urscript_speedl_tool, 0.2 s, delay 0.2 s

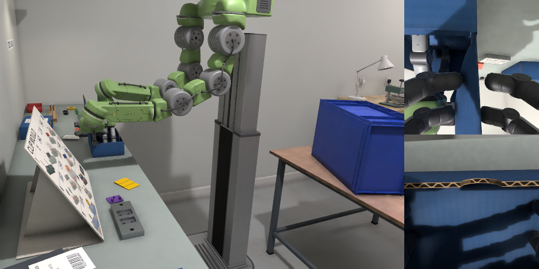R -404 490 1374, 0 100 0, 40 0 -92, 123, tips 18 -69 146, 18 70 147, -18 69 147, -18 -69 146. L -446 402 1284, -34 52 78, -92 0 -40, 19, tips 18 19 130, 18 -16 130, -18 -24 131, -18 15 131. Base. Camera 505, 2 29 96, 100 -5 0

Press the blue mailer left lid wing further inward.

speedl(in_tool([0.000, 0.000, 0.000, 0.00, 0.00, 0.00]), a=5) # right
rq_move(37) # right
set_thumb([0.000, 0.000, 0.000]) # right
set_index([0.000, 0.000, 0.000]) # right
set_middle([0.000, 0.000, 0.000]) # right
set_ring([0.000, 0.000, 0.000]) # right
speedl(in_tool([0.000, 0.000, 0.000, 0.00, 0.00, 0.00]), a=5) # left
rq_move(226) # left
set_thumb([0.000, -0.013, 0.000]) # left
set_index([0.000, 0.000, 0.000]) # left
set_middle([0.000, 0.000, 0.000]) # left
set_ring([0.000, 0.020, 0.001]) # left
set_base([0.000, 0.000, 0.00])
